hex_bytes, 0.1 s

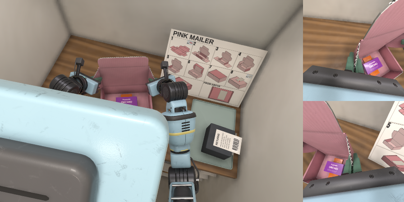R 51 762 476, -34 69 64, 89 1 46, 2. L -181 761 472, 35 70 62, 88 -2 -47, 2. Base. Camera 915, 6 90 44, 100 -6 0

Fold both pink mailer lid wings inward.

7ED7D77FA76484B88BFED7F78217F9884826798FFF800800800
